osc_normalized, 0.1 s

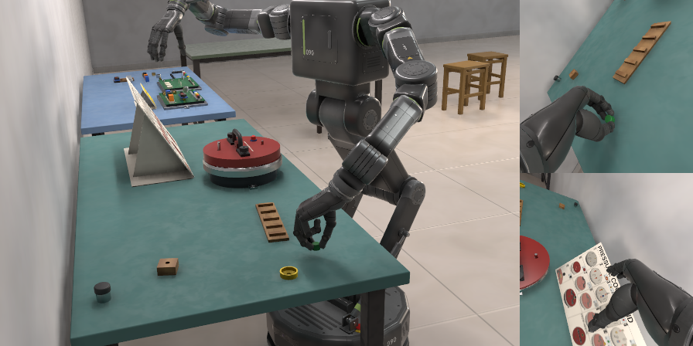R 394 -345 358, 0 0 -100, 94 34 0, 96, tips 15 -12 123, 21 106 124, 4 106 125, -13 107 122, -28 104 102. L 531 468 34, 0 1 -100, -62 78 1, 9, tips 15 -34 124, 24 -58 125, 6 -59 125, -10 -41 57, -21 -40 52. Base. Camera 1301 1298 609, -57 -75 -34, -79 61 -5

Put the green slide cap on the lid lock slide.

[0.000, 0.000, 0.000, 0.000, 0.000, 0.000, -1.00, 0.000, 0.000, 0.000, 0.000, 0.000, 0.000, 0.000, 0.000, 0.000, 0.000, 0.000, 0.000, 0.000, 0.000, 0.000, -0.042, -0.086, 0.090, -0.005, -0.002, -0.024, 1.00, 0.000, 0.000, 0.000, 0.000, 0.000, 0.000, 0.000, 0.000, 0.000, 0.000, 0.000, 0.000, -0.003, -0.007, -0.007, 0.000, 0.000, 0.000]
